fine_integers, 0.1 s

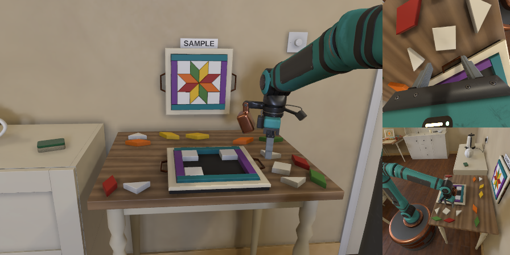R 560 -177 63, 0 1 -100, -77 64 0, 70. Base. Camera -121 414 424, 86 -39 -31, -41 -91 1
55972,-17679,6324,-13248,28413,108,7014,0,0,0

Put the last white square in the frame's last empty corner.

52770,-20572,5072,-11535,29235,55,7014,6,3,0
